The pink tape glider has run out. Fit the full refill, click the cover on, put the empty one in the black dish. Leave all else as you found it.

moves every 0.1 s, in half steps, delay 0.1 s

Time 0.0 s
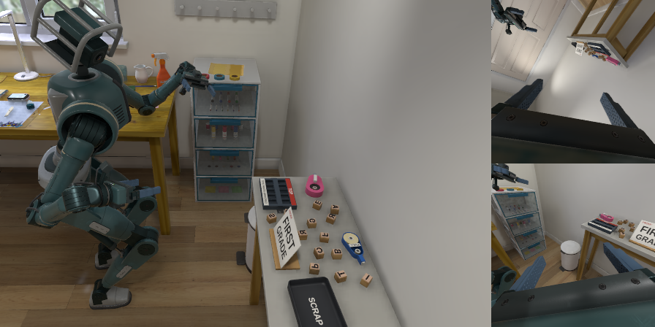C535 R435677456568529568574472439110e348708450 L461656591542511410584534543110e383701643

hold
R500494500 L500496500
R500482500e500482500 L500482500e500482500
R500466500e499464502 L500466500e500464500
R500454500e500454500 L500452500e500454500
R500448500e502454494 L500448500e504452501
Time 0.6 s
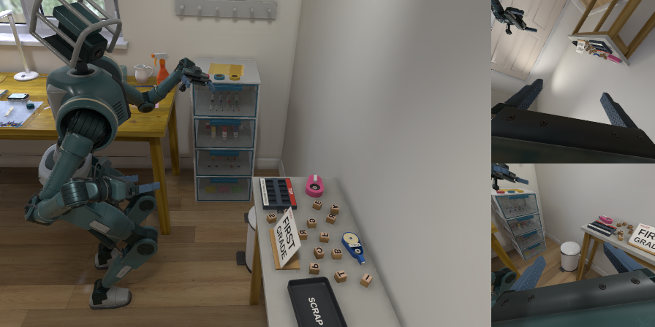C535 R435672456568529568574472439110e348704449 L461651591542511410584534543110e383697643

R500450500e501456496 L500452500e504454501
R500456500e501458498 L500456500e500458500
R500460500e500458500 L500460500e500458500
R500464500e499460504 L500464500e496462499
R500476500e497468510 L500476500e492470498
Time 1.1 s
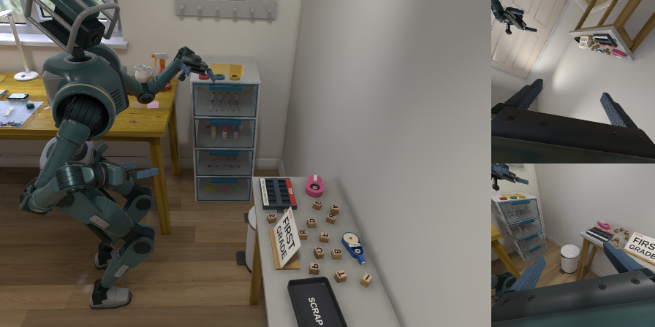C535 R435658456567529568574472439110e348690449 L461637591542511410584534543110e383683643

hold
hold
hold
hold
hold
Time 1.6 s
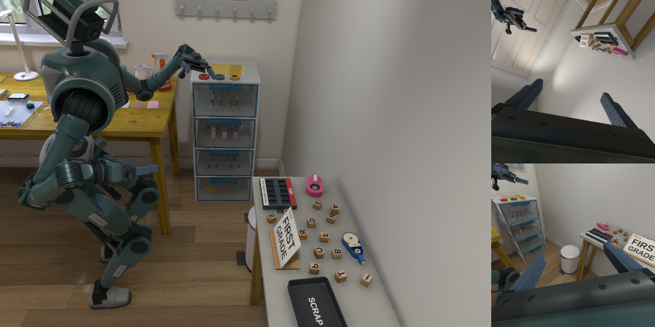C535 R435657456568529568574472439110e348688450 L461636591542511410584534543110e383681643

B502500499
B510498494
B523496487
B537494479
B548492473
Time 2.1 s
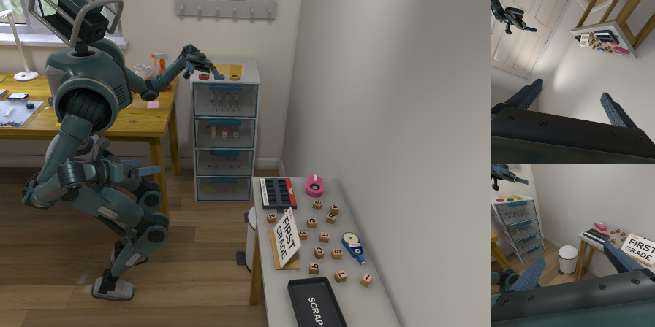C535 R440657454570529565571472436110e354688451 L472636588539511408585534540110e395681643

B556490468
B561489465
B561489465
B558490467
B552491470
